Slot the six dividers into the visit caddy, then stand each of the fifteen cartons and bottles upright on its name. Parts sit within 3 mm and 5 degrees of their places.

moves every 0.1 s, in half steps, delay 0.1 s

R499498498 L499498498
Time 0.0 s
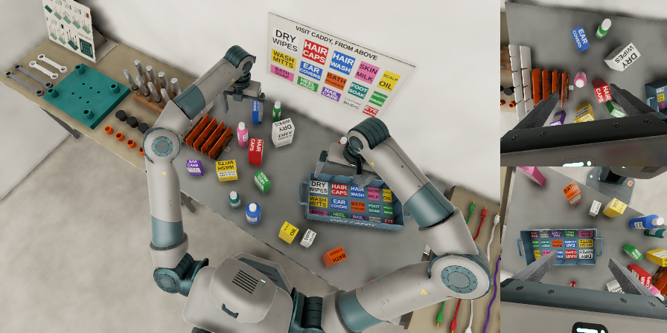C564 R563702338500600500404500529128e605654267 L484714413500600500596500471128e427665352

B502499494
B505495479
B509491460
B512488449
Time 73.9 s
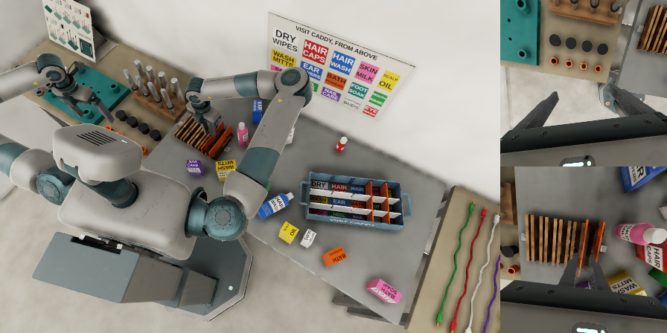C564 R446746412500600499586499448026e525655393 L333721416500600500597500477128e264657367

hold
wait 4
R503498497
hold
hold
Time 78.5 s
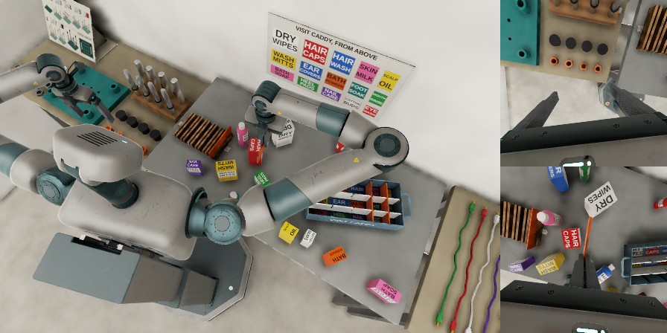C564 R510719380499600500593501464003e580652325 L333721416500600500597500477128e264657367

R619520437499490498500
R619520437499490498500
R621520438500490498500
R621520438500492498500
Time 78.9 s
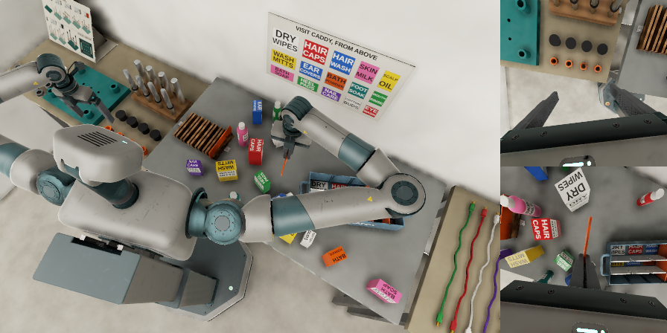C564 R531723369499600500596501470003e585663300 L333721416500600500597500477128e264657367

R621520436500492498500
R619520435500490498500
R619520437500490498500
R619520437499490498500e479544404
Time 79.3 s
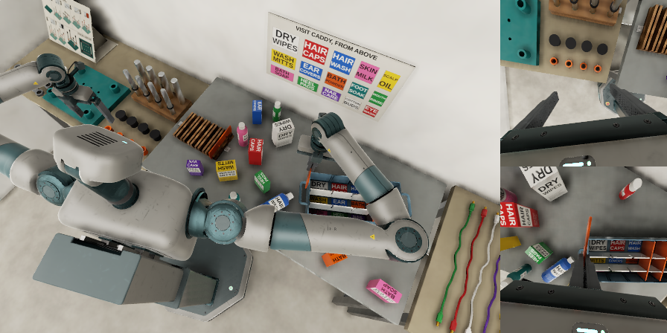C564 R552727358499600501597501476003e583672277 L334721416500600500597500477128e264657367

R621520438499490498500e476544414
R619520437499490498500e476542422
R620518439500490498500e476534432
R614524442500492498500e478526447
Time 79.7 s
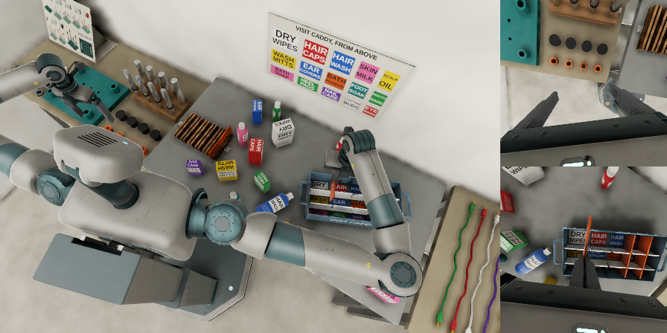C564 R573730347499600500598501482003e579680262 L334721416500600500597500477128e264657367

R602532447500492498500e481520454
R580540460500494498500e485514467
R550542473
R524534487
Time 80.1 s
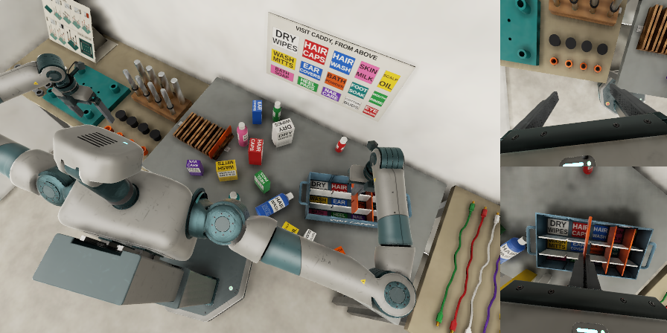C564 R590737338499600500599501486003e576683255 L334721416500600500597500477128e264657367

R507524496
R502512500
hold
hold
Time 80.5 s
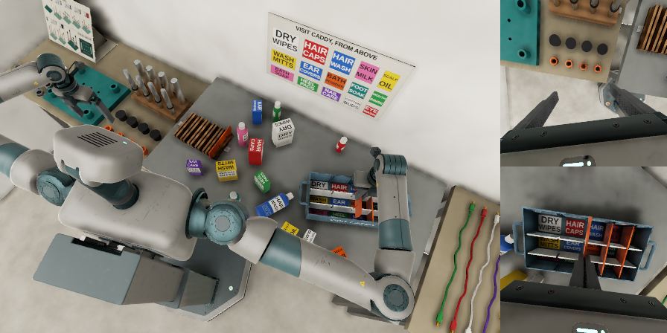C564 R592741338500600500599500487003e576683254 L334721416500600500597500477128e264657367

R499498498
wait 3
R498498500
R496498501
hold
hold
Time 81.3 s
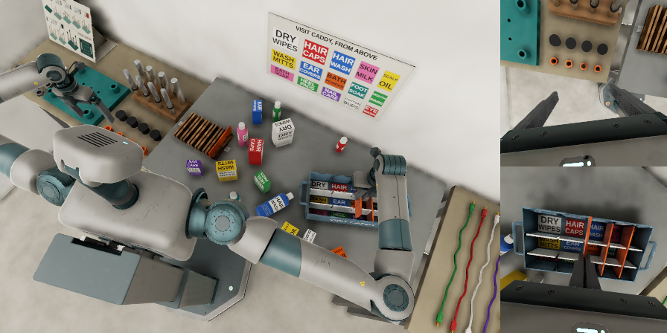C564 R591741338500600500599500487003e576683254 L334721416500600500597500477128e264657367

hold
hold
R499516498
R499534496
R499554496
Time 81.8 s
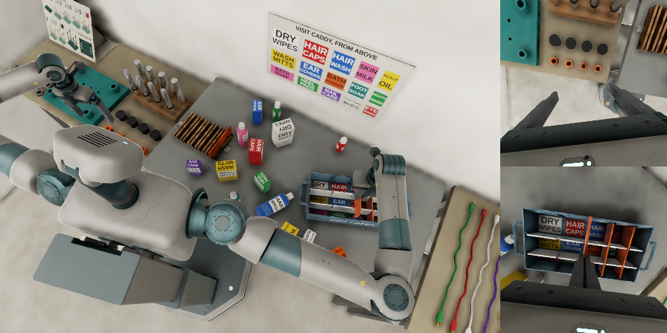C564 R591743338500600500599500487003e576683254 L334721416500600500597500477128e264657367

R499562496e498508500
R499568498
R499566498
R499554496
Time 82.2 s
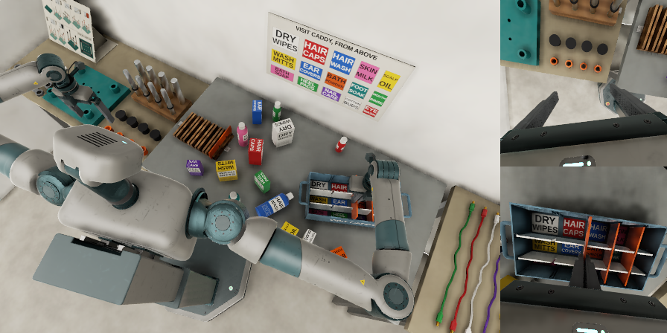C564 R591754338500600500599500487003e575683254 L334721416500600500597500477128e264657367

R499536496
R499518496498498500500
R499506498498498500513
hold
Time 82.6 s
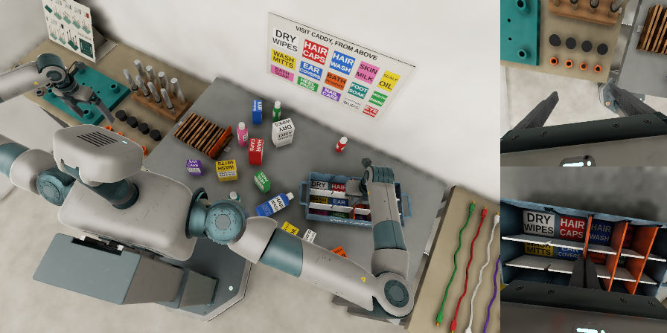C564 R591760338500600500599500487005e576683254 L334721416500600500597500477128e264657367

hold
hold
R499494498
R499476498
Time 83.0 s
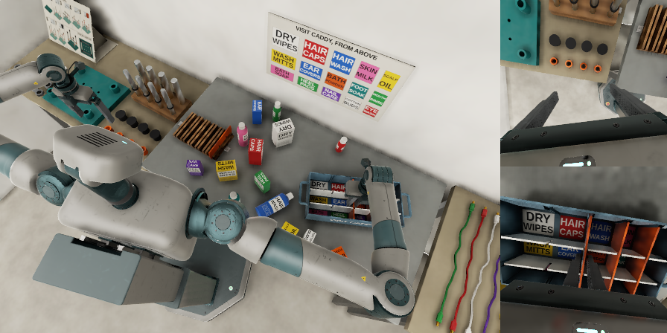C564 R591760337500600500599500487016e576683255 L334721416500600500597500477128e264657367

R499452498
R498418500e499506498
R494396500500498500500
R477394511500488500500
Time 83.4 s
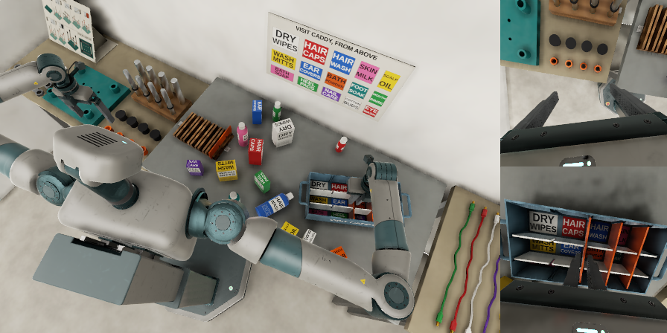C564 R591749338500600500599500488016e575683254 L334721416500600500597500477128e264657367

R453408523500474500510
R424438541500456500500
R400464553500442500500
R388480561500434500500
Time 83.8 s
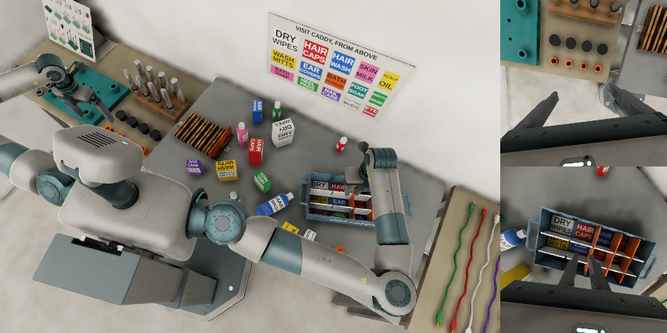C564 R580736344500600500600499510026e578680259 L334721416500600500597500477128e264657367

R383486563500432502500
R383488563500432502500
R381488563500432502500
R381488563500432502500
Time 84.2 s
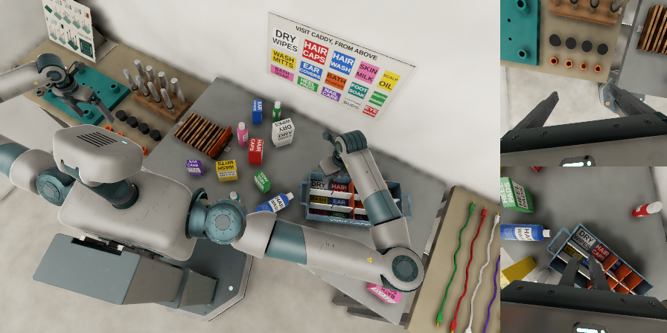C564 R560734355501600500587500549026e583674273 L334721416500600500597500477128e264657367

R381486563500432502500
R383488563500432502500e512452625
R384488562501432502500e505450629
R384486562501434502500e494444639
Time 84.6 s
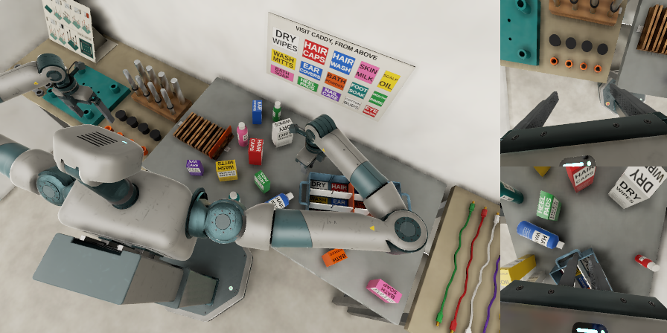C564 R539732366500600499560500580026e585666295 L334721416500600500597500477128e264657367

R384486562502434500500
R384486562500432500500
R383488563500432502500
R383488563500432502500
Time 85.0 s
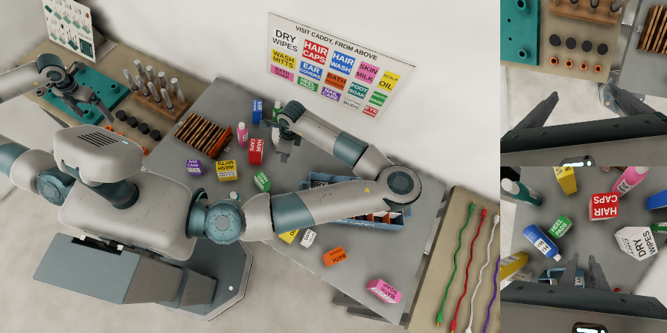C564 R519730377501600499523500597026e582657321 L333721416500600500597500477128e264657367

R383490563501432502500e447464645
R384492562501432502500e438468641
R384494562501432502500e431472635
R384496562501432502500e422480631
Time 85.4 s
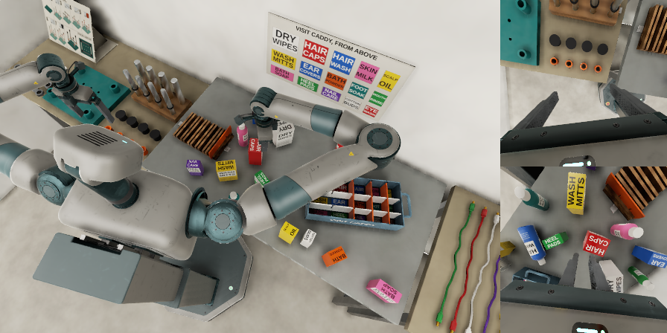C564 R499729389501600500482501598026e571651347 L333721416500600500597500477128e264657367

R384498562501432502500e415486625
R385506562501434502500e411494618
R388514561501434502500
R393534558502436500500
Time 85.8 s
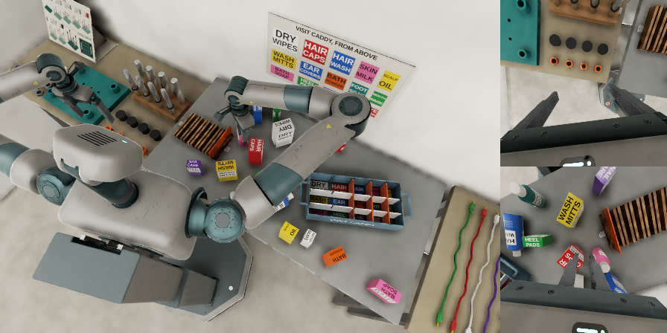C564 R478730400500600500444500583026e556649368 L333721416500600500597500477128e264657367

R400550555502440500500
R411564550502448500500
R426566541501456502500
R450558527501470502500
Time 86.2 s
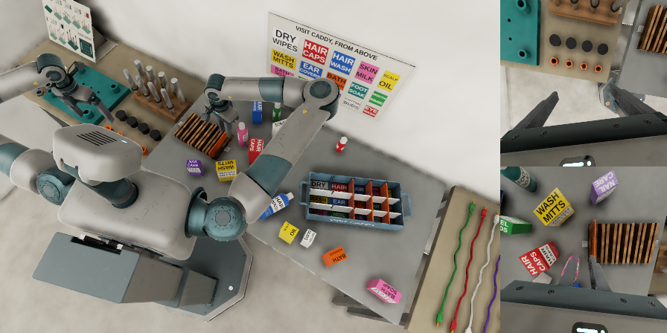C564 R462740409501600499420501559026e541656383 L333721416500600500597500477128e264657367

R472544514502482500500e471528526
R486530505502492500500e480516516
R493518502502496500500
hold
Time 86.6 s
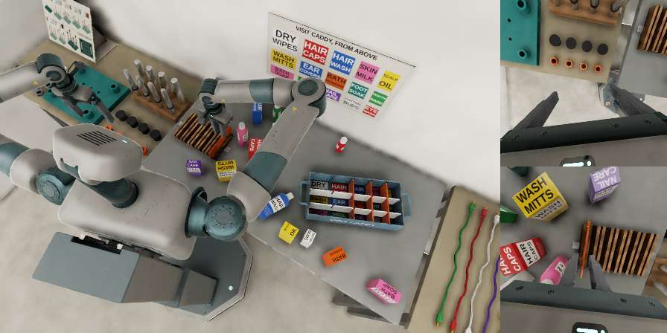C564 R457746411500600500415500552026e536660387 L333721416500600500597500477128e264657367

hold
hold
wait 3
R505498497
hold
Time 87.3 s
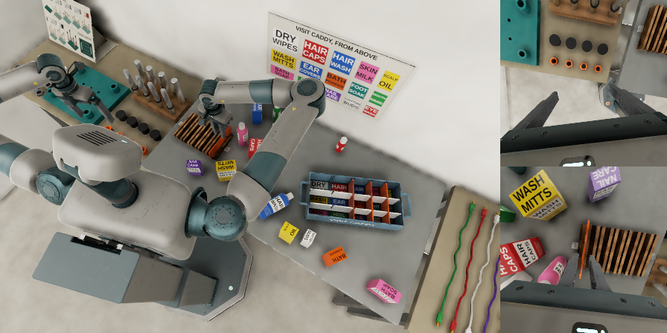C564 R457747411500600500415500552026e536660387 L333721416500600500597500477128e264657367

hold
hold
hold
R502516499
R504534501
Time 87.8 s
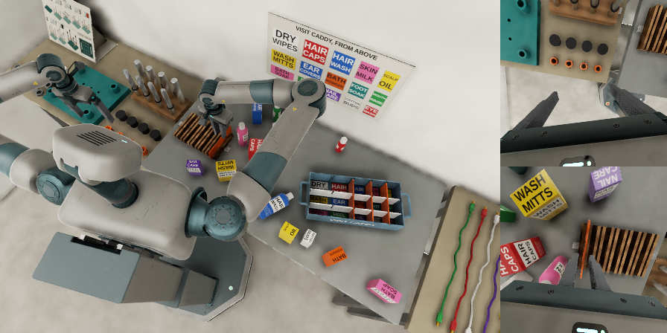C564 R458747411500600500415500552026e537661387 L333721416500600500597500477128e264657367

R506554500
R504562499
R502552499
R500536498
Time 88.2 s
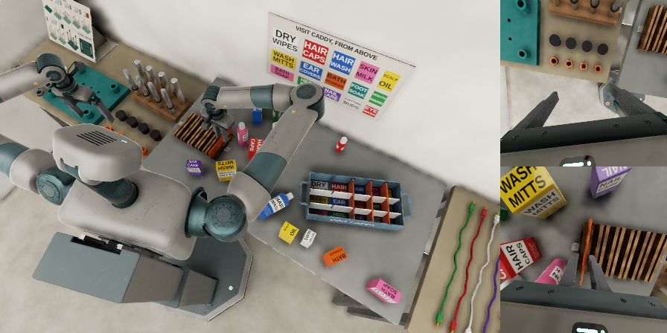C564 R458757412500600500415500552026e537668387 L333721416500600500597500477128e264657367

R500516498
R500506498500500500474
hold
hold
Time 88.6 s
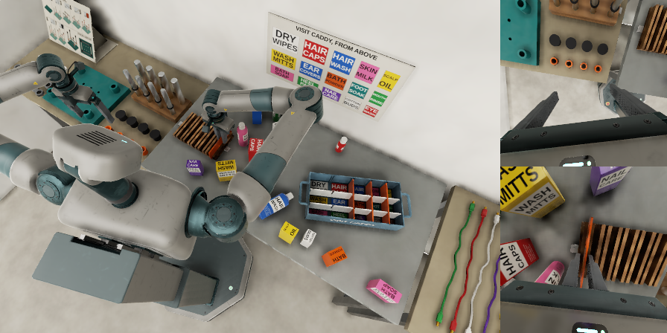C564 R458759412500600500415500552003e536669388 L333721416500600500597500477128e264657367

hold
R503494497
R503476497
R503450497
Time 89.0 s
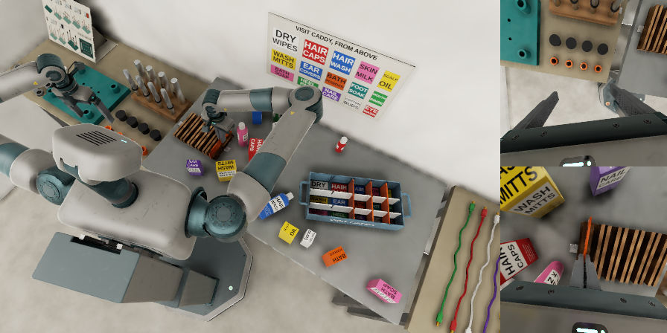C564 R458759412500600500415500552003e536669388 L333721416500600500597500477128e264657367

R505414495e504442493
R506386493e507424487
R513368491500506500500e514416479
R520366484500514500500e520418470
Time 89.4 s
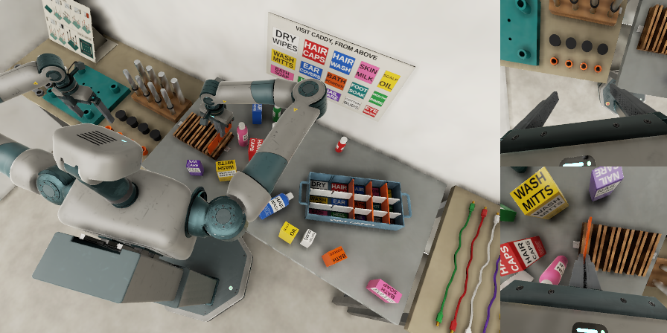C564 R459741411500600500415500553003e538657385 L333721416500600500597500477128e264657367

R530368479500522500500e529420460
R542372471500528500500e537424450
R562392460498540500500e553438437
R581418448498554500500e569454422
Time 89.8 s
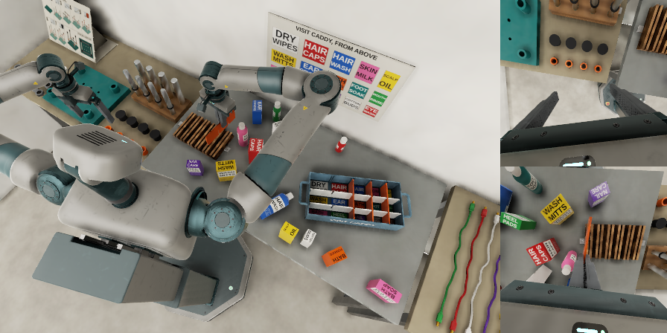C564 R465719407500600501425500566003e545643376 L333721416500600500597500477128e264657367

R599456436498568500500e583476409
R609486428500574500500e589494399
R616508424498578500500e591510391
R616516424498580500500e589518384
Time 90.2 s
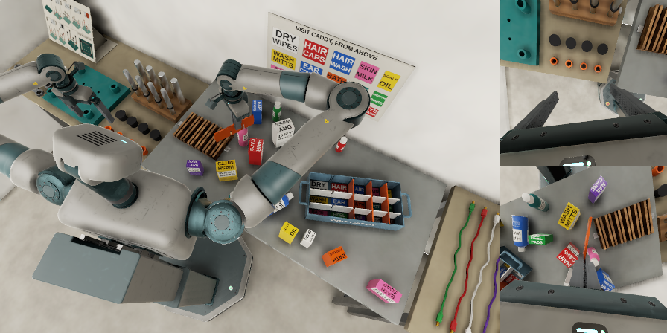C564 R484715396500600501459499591003e560641359 L333721416500600500597500477128e264657367

R616518424498580500500e584526377
R616516426500580500500e576532371
R616516424500578500500e569538363
R616516424498580500500
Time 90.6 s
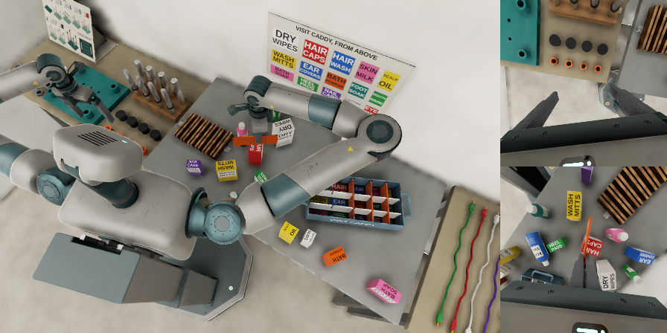C564 R504718383499600500507500600003e575646336 L333721416500600500597500477128e264657367

R616518424498580500500
R616518426499580498500
R613520427500578498500
R614524425499578498500
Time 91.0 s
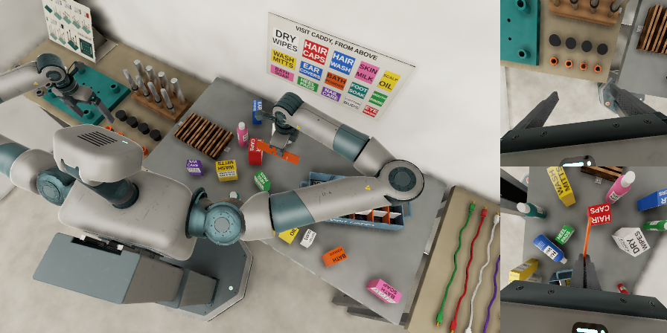C564 R524721371499600500553500585003e584657309 L333721416500600500597500477128e264657367

R614526425499578498500
R616528426499578498500
R613528427499578498500
R613528427500578498500
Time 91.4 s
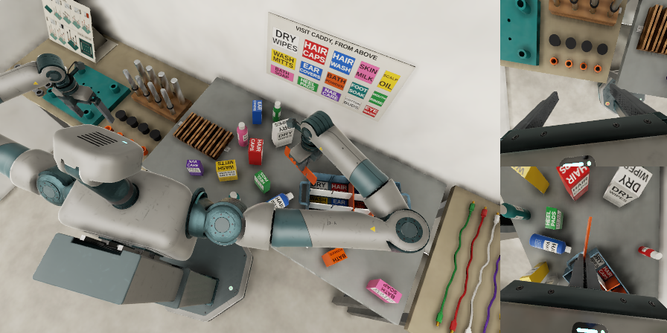C564 R544726358499600500586501551003e584669284 L334721416500600500597500477128e264657367

R613528427500578498500e473564384
R613528427500576498500e469564393
R603536433498570500500e470556414
R590544444499560498500
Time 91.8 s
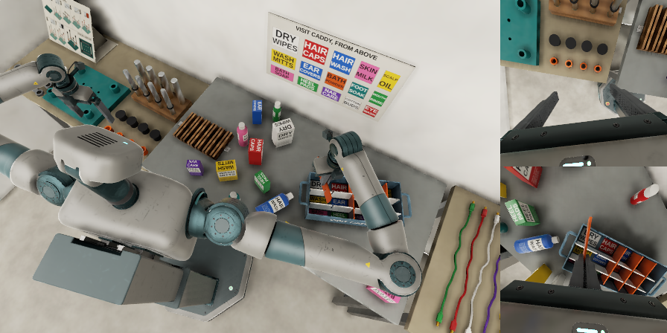C564 R563732346499600501600501507003e579681263 L334721416500600500597500477128e264657367

R562548460499542498500
R534542478500524498500
R515530491500510498500
R505520497
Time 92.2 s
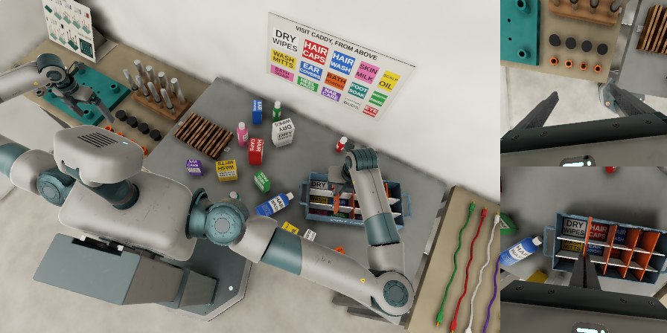C564 R572740340499600500599501487003e576684256 L334721416500600500597500477128e264657367

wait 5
R498498500
hold
R498498500
R498498500
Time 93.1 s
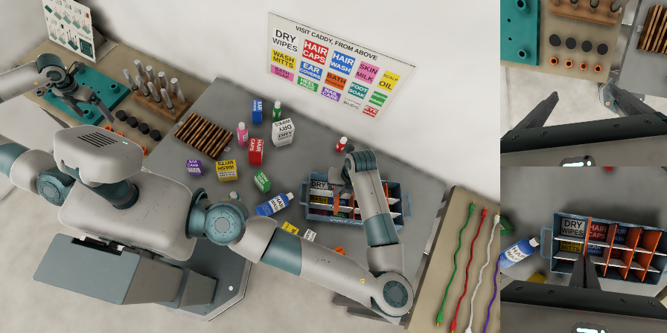C564 R572741341500600500599500487003e576684256 L334721416500600500597500477128e264657367

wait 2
R499516498
R497534495
R498554493e496508493
R499564496e497508497
